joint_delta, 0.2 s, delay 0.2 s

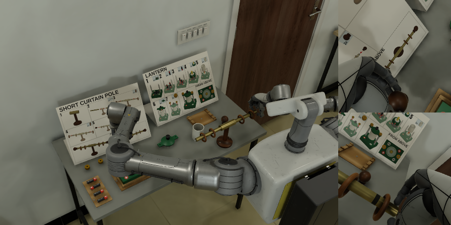R joints 31 72 -50 131 35 -65 68, 563 -295 120, 0 5 -100, 100 7 0, 14, tips 16 29 122, 18 72 124, 7 47 80, -11 44 71. L joints 64 64 -72 85 80 -67 20, 678 414 96, -41 17 -89, -87 22 44, 33, tips 14 -24 134, 26 -73 135, 7 -74 135, -11 -44 67. Torso joints 717. Base. Camera -489 763 1441, 65 -34 -68, -45 -89 1

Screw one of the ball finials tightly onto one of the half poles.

R527467477515480440501500t500500500i500500500m500500500r500500500 L534580554587605491513485t501482496i499509498m499509497r500499496 T499 B500500500
